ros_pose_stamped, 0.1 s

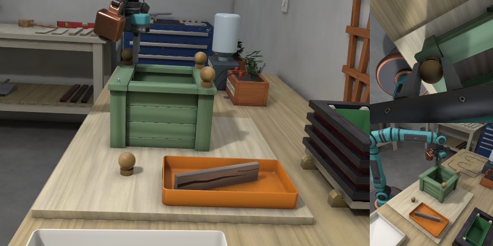R 508 316 198, 0 0 -100, 96 -29 0, 34. Camera 542 -795 396, 12 94 -33, 99 -10 6
pose: {position: {x: 0.5079, y: 0.3161, z: 0.1982}, orientation: {x: 0.804, y: 0.594, z: 0.000, w: 0.002}}
gripper: {position: 0.0336}

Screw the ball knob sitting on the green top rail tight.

pose: {position: {x: 0.5076, y: 0.3156, z: 0.1978}, orientation: {x: 0.809, y: 0.587, z: -0.001, w: 0.002}}
gripper: {position: 0.0557}
